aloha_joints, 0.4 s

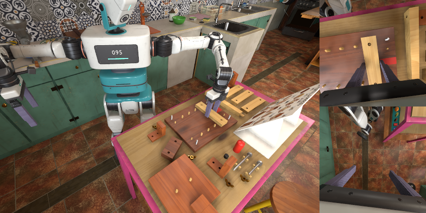R joints 100 85 -84 121 -81 103 -77, 340 -390 175, 0 0 -100, 92 40 0, 128. L joints 86 105 -95 117 87 -81 42, 285 500 53, 0 0 -100, -50 87 0, 56. Torso joints 380. Base. Camera 882 137 678, -73 8 -68, 9 100 1
[1.503, 1.827, -1.660, 2.045, 1.514, -1.422, 0.741, 0.44, 1.737, 1.486, -1.466, 2.111, -1.419, 1.796, -1.338, 1.00, 0.380, 0.000, 0.000, 0.000]

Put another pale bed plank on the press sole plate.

[1.532, 1.895, -1.555, 1.999, 1.580, -1.544, 0.816, 0.53, 1.737, 1.486, -1.466, 2.112, -1.419, 1.796, -1.337, 1.00, 0.380, 0.000, 0.000, 0.000]
